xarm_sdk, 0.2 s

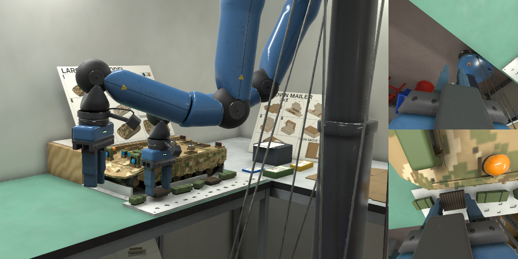R 388 116 30, 0 0 -100, -14 -99 -1, 55. L 276 482 154, 0 0 -100, 28 -96 0, 22. Base. Camera -486 1229 444, 55 -82 -16, -83 -56 3
right.set_servo_cartesian([387.5, 115.7, 29.7, -179.7, -0.2, -7.9])
right.set_gripper_position(495)
left.set_servo_cartesian([275.9, 482.2, 154.4, -180.0, -0.3, 16.2])
left.set_gripper_position(199)
base.move(0.0, 0.0, 0.0)

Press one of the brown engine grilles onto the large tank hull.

right.set_servo_cartesian([391.1, 107.3, 67.4, -179.7, -0.1, -7.9])
right.set_gripper_position(406)
left.set_servo_cartesian([275.6, 482.0, 154.7, -180.0, -0.3, 16.2])
base.move(0.1, 0.1, 0.0)
